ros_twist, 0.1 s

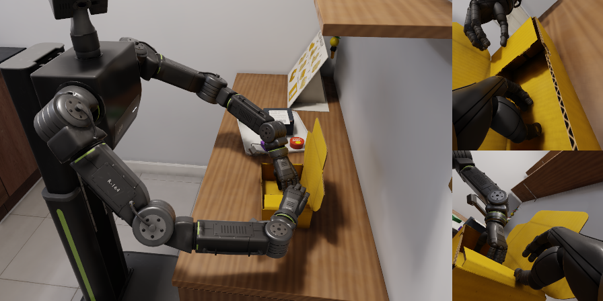R 601 -61 96, 18 75 -64, 26 59 76, 22, tips 15 26 104, 17 61 106, 3 61 105, -10 61 102, -23 63 92. L 580 68 15, 8 2 -100, -43 90 -2, 29, tips 13 -20 104, 19 -63 105, 4 -61 105, -11 -61 102, -23 -62 91. Base. Camera 525 -859 801, -12 82 -56, 99 13 -2

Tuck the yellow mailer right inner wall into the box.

right_twist: {linear: {x: -0.001, y: -0.003, z: 0.000}, angular: {x: 0.00, y: 0.00, z: 0.00}}
right_gripper: {position: 0.030}
right_thumb: {thumb_x: -0.003, thumb_y: -0.015, thumb_z: 0.003}
right_index: {index_x: 0.000, index_y: 0.000, index_z: 0.000}
right_middle: {middle_x: 0.000, middle_y: 0.000, middle_z: 0.000}
right_ring: {ring_x: 0.000, ring_y: 0.000, ring_z: 0.000}
right_little: {little_x: 0.000, little_y: 0.000, little_z: 0.000}
left_twist: {linear: {x: 0.000, y: 0.000, z: 0.000}, angular: {x: 0.00, y: 0.00, z: 0.00}}
left_gripper: {position: 0.015}
left_thumb: {thumb_x: 0.000, thumb_y: 0.000, thumb_z: 0.000}
left_index: {index_x: 0.000, index_y: 0.000, index_z: 0.000}
left_middle: {middle_x: 0.000, middle_y: 0.000, middle_z: 0.000}
left_ring: {ring_x: 0.000, ring_y: 0.000, ring_z: 0.000}
left_little: {little_x: 0.000, little_y: 0.000, little_z: 0.000}
cmd_vel: {linear: {x: 0.000, y: -0.002}, angular: {z: -0.01}}
